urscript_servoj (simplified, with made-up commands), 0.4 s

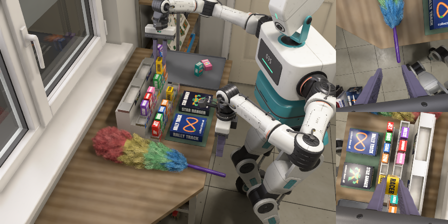R joints 92 51 -72 83 -84 100 150, 528 -290 259, 8 19 -98, 90 -43 -1, 27. L joints 99 54 -89 117 98 -94 37, 397 222 197, 0 0 -100, -45 -89 0, 50. Torso joints 353. Base. Camera 784 1121 1255, -15 -72 -67, -98 21 -1
right: servoj([1.6068, 0.8969, -1.2554, 1.4554, -1.4681, 1.7467, 2.6104])
right: rq_move(201)
left: servoj([1.7295, 0.9475, -1.5601, 2.0478, 1.7157, -1.6489, 0.6398])
left: rq_move(155)
set_torso([0.353])
set_base([0.000, 0.000, 0.0000])

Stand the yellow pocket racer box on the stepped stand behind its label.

right: servoj([1.4931, 0.8122, -1.2986, 1.3682, -1.5544, 1.5975, 2.5831])
right: rq_move(206)
left: servoj([1.7288, 0.9482, -1.5596, 2.0474, 1.7168, -1.6484, 0.6388])
